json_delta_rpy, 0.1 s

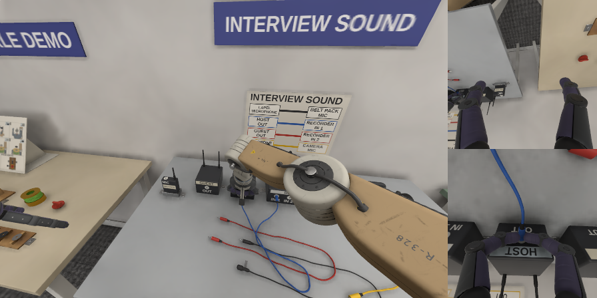R 591 -122 37, 37 -10 -92, 25 97 0, 5, tips 0 -12 130, 0 10 131. L 410 422 198, 47 -17 -87, 35 94 0, 126, tips 0 75 146, 0 -74 147. Base. Head -5 32. Camera 106 -4 561, 84 -7 -53, -9 -100 0

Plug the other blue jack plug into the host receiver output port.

{"right": {"position": {"x": -1.4, "y": 0.6, "z": -0.2}, "grip": 0.00}, "left": {"position": {"x": 0.3, "y": 0.1, "z": -0.1}}}
